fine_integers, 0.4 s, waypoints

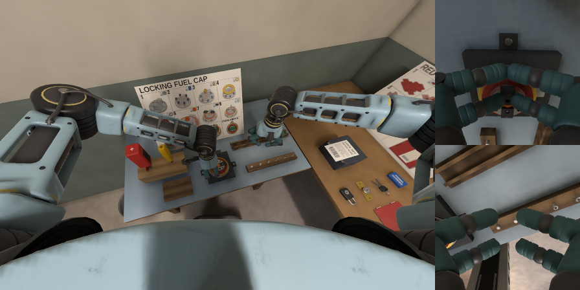R 431 -182 114, 0 0 -100, -14 -99 0, 15, tips 19 -16 109, 19 16 109, -19 16 109, -19 -16 109. L 351 35 46, 0 0 -100, 96 28 0, 0, tips 19 6 109, 19 -7 109, -19 -11 110, -19 11 110. Base. Head 0 60. Camera 121 -1 636, 50 0 -87, 0 -100 0
43078,-18172,11442,-31306,2233,33,1524,1863,-1571,10933,1857,1573,10937,-1857,1608,10913,-1857,-1575,10948,35078,3498,4572,18845,25135,40,0,1857,638,10873,1857,-672,10884,-1857,-1081,10987,-1857,1149,11015,0,0,0,-7,10462

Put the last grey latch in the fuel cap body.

43084,-18194,11438,-31313,2234,31,1505,1862,-1576,10929,1857,1550,10913,-1857,1599,10914,-1857,-1583,10940,35141,3507,4259,18957,25066,37,0,1857,523,10824,1857,-519,10781,-1857,-685,10785,-1857,740,10786,-14,6,-3,-8,10459
